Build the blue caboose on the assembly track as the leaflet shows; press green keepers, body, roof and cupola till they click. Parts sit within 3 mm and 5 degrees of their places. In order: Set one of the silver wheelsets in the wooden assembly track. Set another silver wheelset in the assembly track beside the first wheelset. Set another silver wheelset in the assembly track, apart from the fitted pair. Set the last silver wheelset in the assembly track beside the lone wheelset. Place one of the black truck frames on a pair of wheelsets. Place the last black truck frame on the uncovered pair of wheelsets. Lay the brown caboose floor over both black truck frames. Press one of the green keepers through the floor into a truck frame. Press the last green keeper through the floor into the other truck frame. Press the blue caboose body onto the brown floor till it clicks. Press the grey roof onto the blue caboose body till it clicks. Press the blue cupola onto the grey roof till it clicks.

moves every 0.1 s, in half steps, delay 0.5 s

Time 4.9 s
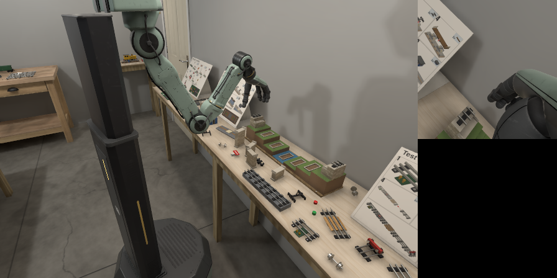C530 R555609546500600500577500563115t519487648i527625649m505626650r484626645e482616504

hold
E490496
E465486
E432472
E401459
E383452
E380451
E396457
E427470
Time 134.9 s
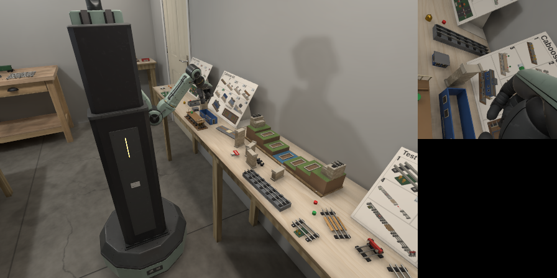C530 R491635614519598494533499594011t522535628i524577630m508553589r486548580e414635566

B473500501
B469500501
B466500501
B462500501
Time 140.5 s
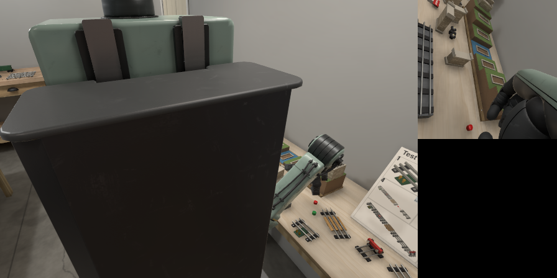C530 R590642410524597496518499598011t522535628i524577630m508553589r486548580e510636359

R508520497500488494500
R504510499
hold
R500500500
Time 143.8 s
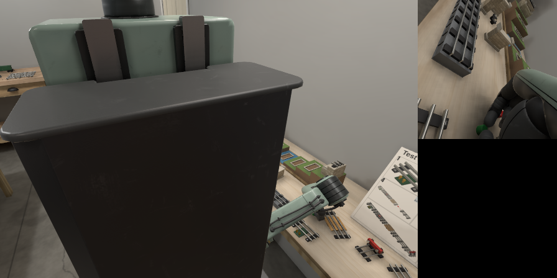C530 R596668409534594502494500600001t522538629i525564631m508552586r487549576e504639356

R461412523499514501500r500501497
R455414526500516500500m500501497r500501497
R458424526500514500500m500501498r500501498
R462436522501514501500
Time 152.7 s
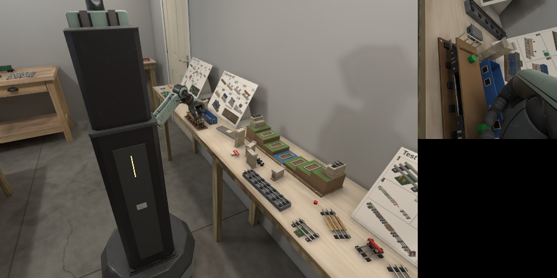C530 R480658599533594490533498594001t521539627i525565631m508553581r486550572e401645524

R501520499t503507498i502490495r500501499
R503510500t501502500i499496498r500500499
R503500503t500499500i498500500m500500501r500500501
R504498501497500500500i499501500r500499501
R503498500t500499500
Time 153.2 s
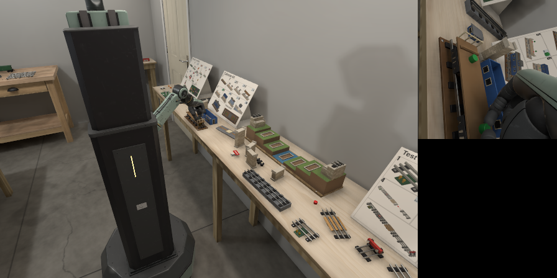C530 R480658599533594490533498594000t520540626i526566631m508553581r486550571e400645524

Rt500499500i499502500
R500496500t500496500i499503500
R500486500t501495500i499507499m500500502r500500502
R500474500t501497501i499508499m500499504r500499505
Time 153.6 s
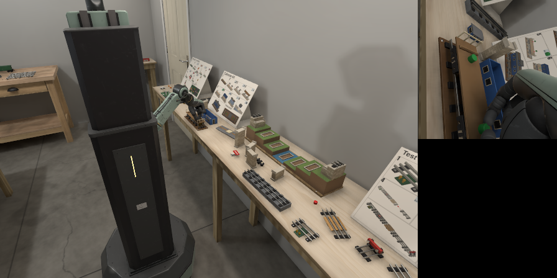C530 R481658599533594489533499594002t520539627i525566632m508553581r487550571e401645525

R500466500m500500506r500499506
R500464500t501502502i500502500m500500505r500499505
R500476500t501503501m500500504r500500503
hold
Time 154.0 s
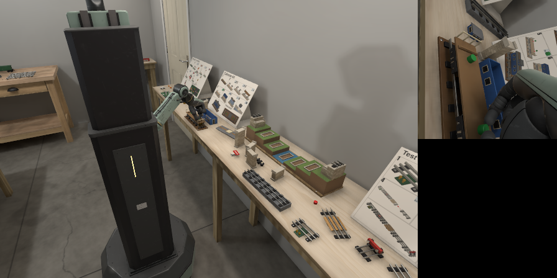C530 R481657599533594489533500594006t520536627i524569632m508553581r486549572e402645526

Rt501502500r500500501
hold
R500500500501500501500t500498500i499503500
R504500501503506506500t500494500i499506500
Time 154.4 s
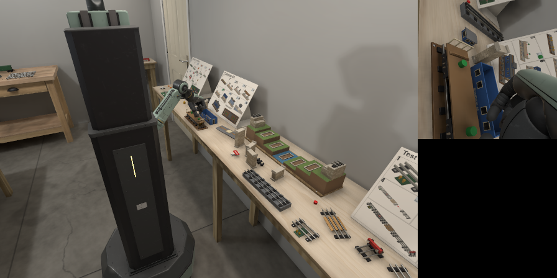C530 R481650599533594489533500594010t521535628i524576631m508552588r487548578e405644528

R509498503505512510500t500491501i499509500
R513496504506518514500t500489501i499510500
R514498505508522518500t499489503i498511503
R516498507509524520500t497489508i497510507
R516496504511526521500t496489513i498509512
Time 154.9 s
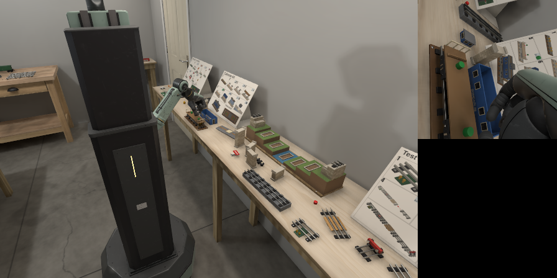C530 R481649599532594489534499594009t522536629i523577631m508552589r487548579e406644529

R517496502513528521500t498493511i499504509
R517496502515528519500t499496507i500504507
R516496504516526518500
R516496504517526516500t498500501
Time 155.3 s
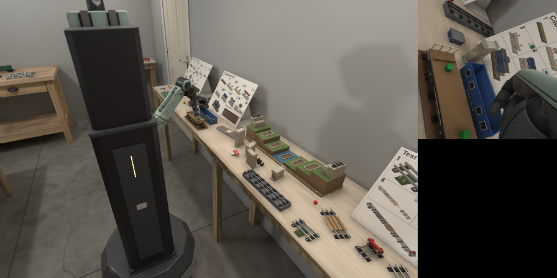C530 R483649600519598490547500588029t522523631i522590633m508552589r487548579e410642532

R517498502516526515500t501500500
R516498501516526515500i499500500
R514498502519528515500
R514498502520526514500
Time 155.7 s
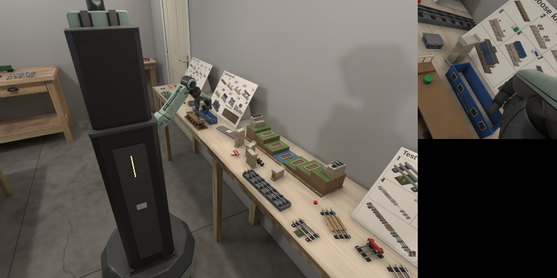C530 R486648601502600499565500576042t519514644i520598645m508552589r487548579e415641533

R513500501517524511500
R511500500514522508500
R507500501513516507500
R504500501510512504500
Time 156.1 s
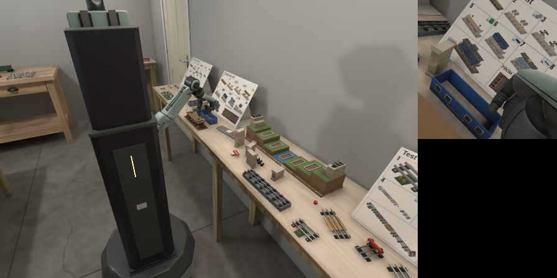C530 R489648602490599512579500561042t519514644i520599645m508552589r487548579e416641532

R503500500
R501498499501502501500
hold
R500500500
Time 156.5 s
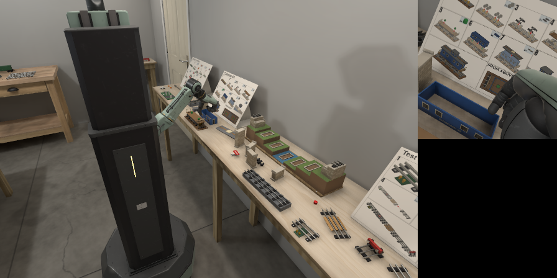C530 R492647603486595527589500546042t520514644i519599645m508552589r487548579e415641530

R499502504
R501506523
R504512545
R506516558
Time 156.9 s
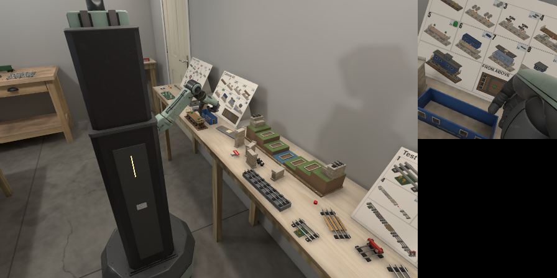C530 R493647603485594531591500542042t520514644i519599645m508552589r487548579e415642530

R506518561
R505520556
R504524545
R502528530
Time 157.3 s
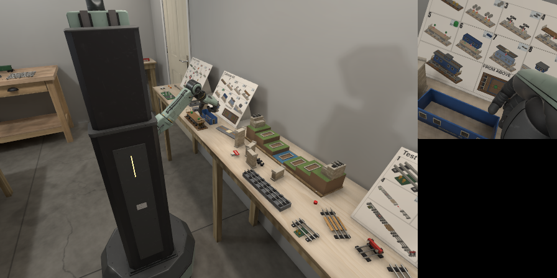C530 R493648607485594531590500543043t520514644i519599645m508552589r487548579e416641532

R501532517
R500532506
R500528500t500501497i501498497
R500520500t501505490i501495491
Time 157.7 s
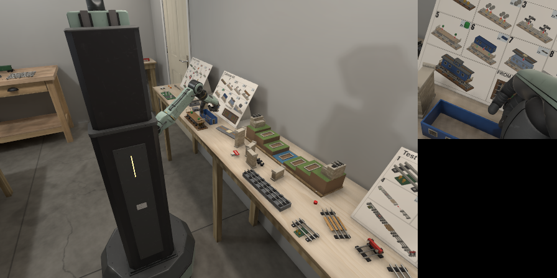C530 R494653620485594531590501543043t520514644i519599645m508552589r487548579e418639537

R500516500t502509485i502492486
Rt502510488i502491489
R499504499t499504502i500497502r500500499
R499504499500500500500t499509505i501490504m500500497r500500497
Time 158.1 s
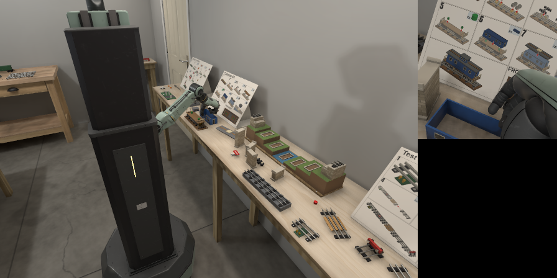C530 R494660623485594531590501543042t520514644i519599645m508552589r487548579e416640537

Rt499517502i502482500m500500496r500500496
Rt501521496i503480495r500500496
Rt501521493i503480492m500500496r500500497
Rm500500496r500500497
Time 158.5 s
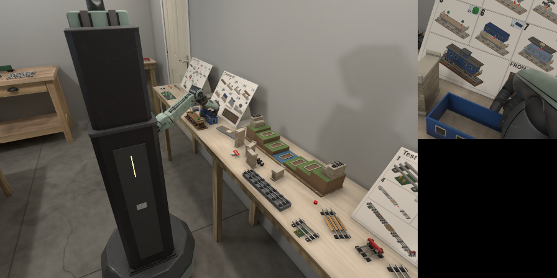C530 R495662623486594531590500543031t522522631i521592633m508552589r486548580e416640536

Rm500500496r500500497
Ri503481493m500500496r500501497
hold
R500500500m500500496r500501497
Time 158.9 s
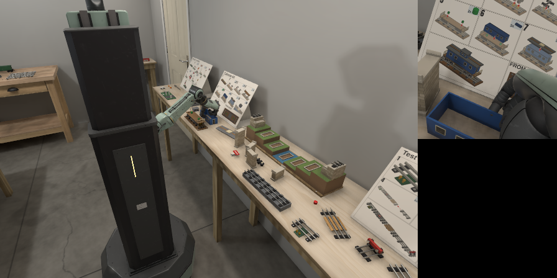C530 R494662623486594531590500543030t521522636i521590638m508552585r486548575e416640536

R500490500
R500474500m500501497r500501497
R500456500
R494446497
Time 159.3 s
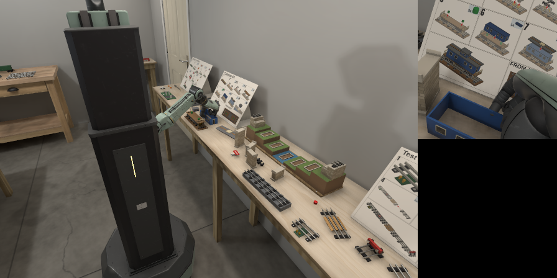C530 R494662623486594531590500543030t521522635i521590636m508552580r486549572e416640536

R473442488500498500500t502520495m500501500r500501499
R450444477
R434452468499496501500
R425462466
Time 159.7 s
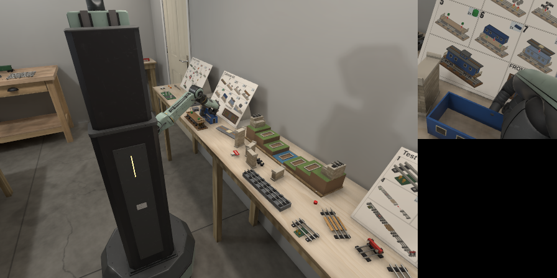C530 R494658623485594531590500543030t520522635i521590636m508553576r486550569e417639537

R430476467499496501500
R441490472
R463510484
R484526493
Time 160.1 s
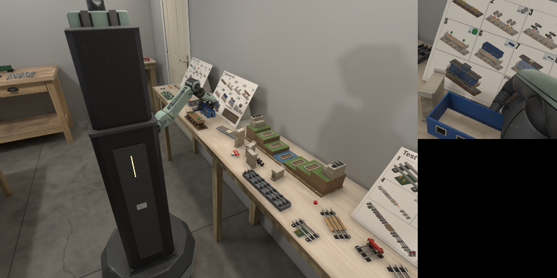C530 R487646619486594531590499543030t520522635i521590636m508554576r486551568e414640536

R496522499
R500508500
R500500500500498500500
hold
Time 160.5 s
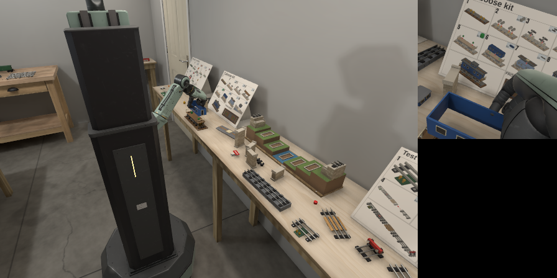C530 R473642613485594530589499545030t520522635i521590636m508554576r486551567e407643531

hold
R500506500
R501514499499502501500
R501516499
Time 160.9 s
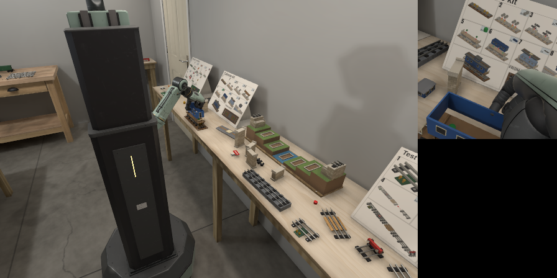C530 R472645612484594530589500545030t520522635i521590636m508554576r486551567e406644530

R500514500
R500514500
R500514500
R500512500
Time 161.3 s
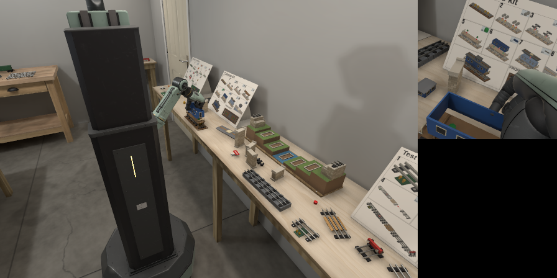C530 R472646612484594530589500546030t520522635i521590636m508554576r486551567e405644529

R500510500
hold
hold
R499510499
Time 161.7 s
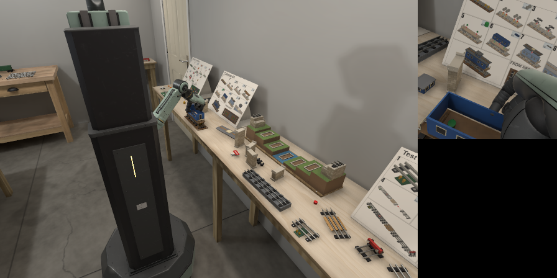C530 R472650612484594529589501545030t520522635i521590636m508554576r486551567e404644528

R499516499
R498520496
R498524496t503519496
R497528497
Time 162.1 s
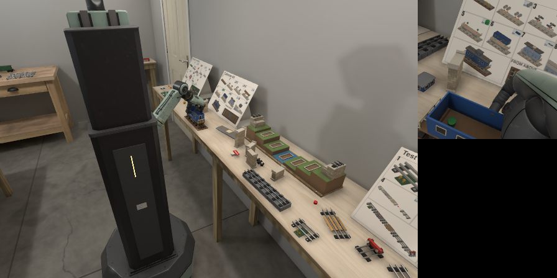C530 R472651612484594530589501545030t520522635i521590636m508554576r486551567e404644528

R497532497t501519496i503481495
R497536497
R496540496
R497540497
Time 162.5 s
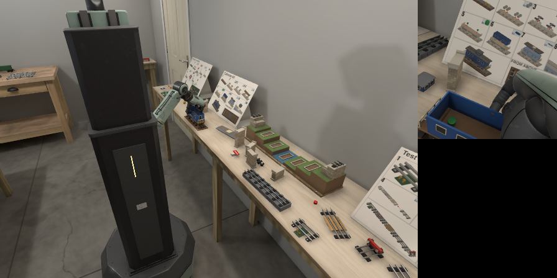C530 R472651612485594530589500545030t521523634i521590636m508554576r486551567e403645527

R497540497
hold
hold
R499530501
